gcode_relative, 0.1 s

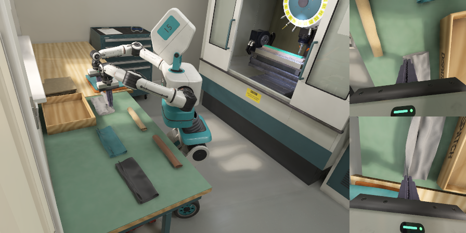R 557 -308 66, -6 -2 -100, 93 37 -7, 3. L 477 -88 63, -6 -6 -100, 94 33 -7, 3. Base. Camera 363 1351 837, -19 -84 -51, -98 17 8

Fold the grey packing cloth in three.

T1 G91 G1 X5.9 Y2.7 Z-2.3 A-0.2 B0.6 C-0.2 S2.0
T2 G91 G1 X5.2 Y2.6 Z-2.1 A-0.3 B0.7 C-0.2 S2.5
